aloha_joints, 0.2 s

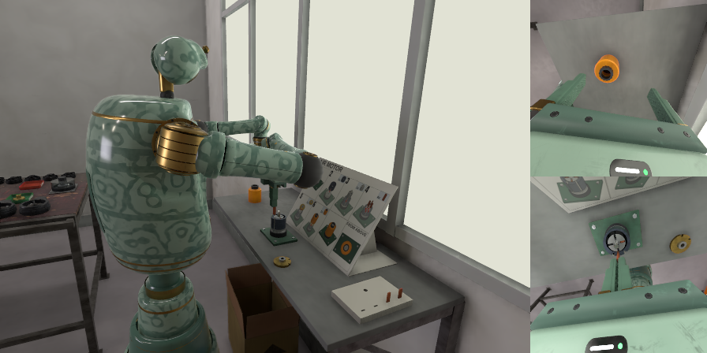R joints 81 7 -86 96 -142 115 50, 395 35 996, 1 0 -100, 0 -100 0, 2. L joints 70 60 -61 84 117 -118 -48, 498 422 1019, 0 0 -100, 95 -31 0, 110. Torso joints 389. Base. Camera -45 -941 1404, 37 89 -28, 92 -38 1
[1.217, 1.041, -1.061, 1.470, 2.035, -2.052, -0.833, 1.00, 1.409, 0.125, -1.504, 1.674, -2.477, 2.000, 0.871, 0.02, 0.389, 0.000, 0.000, 0.000]

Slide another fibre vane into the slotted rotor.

[1.217, 1.041, -1.061, 1.470, 2.035, -2.052, -0.833, 1.00, 1.403, 0.122, -1.507, 1.653, -2.478, 1.988, 0.859, 0.00, 0.389, 0.000, 0.000, 0.000]
